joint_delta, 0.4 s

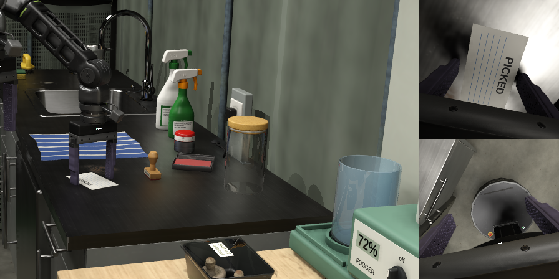R joints -48 20 -5 95 -13 80 47, 389 43 204, 0 0 -100, 0 -100 0, 110. L joints 71 9 45 117 -31 52 -33, 386 417 12, 0 0 -100, -42 -91 0, 90. Torso joints 558. Camera 1322 -1008 541, -39 89 -24, 91 41 6

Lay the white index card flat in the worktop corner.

R500500500499500500500500 L499501500500498499502483
